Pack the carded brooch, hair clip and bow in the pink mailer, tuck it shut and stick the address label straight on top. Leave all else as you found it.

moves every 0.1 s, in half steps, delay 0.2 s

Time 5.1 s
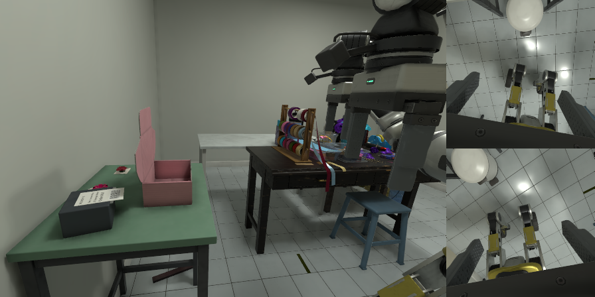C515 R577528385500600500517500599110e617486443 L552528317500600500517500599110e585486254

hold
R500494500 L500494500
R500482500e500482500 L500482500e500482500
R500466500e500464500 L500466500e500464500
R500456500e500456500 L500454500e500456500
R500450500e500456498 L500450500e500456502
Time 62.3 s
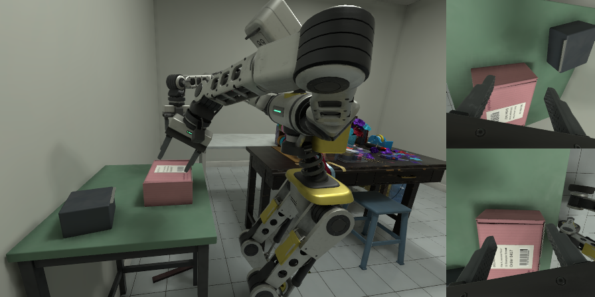C515 R453550462500600500591500541070e498490518 L466553385454587514411454494070e534490321

done
